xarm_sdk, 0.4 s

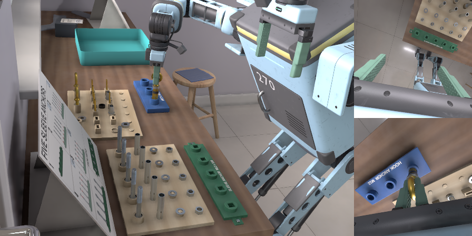R 374 -340 114, 1 -1 -100, 46 89 0, 10. L 368 278 419, 0 0 -100, 0 -100 0, 110. Base. Camera 907 907 689, -40 -79 -47, -91 41 9
right.set_servo_cartesian([373.8, -340.3, 113.8, -179.8, 0.6, 152.5])
right.set_gripper_position(75)
left.set_servo_cartesian([367.6, 277.8, 418.8, -180.0, 0.0, 0.1])
left.set_gripper_position(850)
base.move(0.0, 0.0, 0.0)

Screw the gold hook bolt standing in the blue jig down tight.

right.set_servo_cartesian([373.8, -340.3, 113.8, -180.0, 0.5, 99.0])
right.set_gripper_position(2)
left.set_servo_cartesian([367.6, 278.1, 418.7, -180.0, 0.0, 0.1])
base.move(-0.1, 0.0, 0.0)
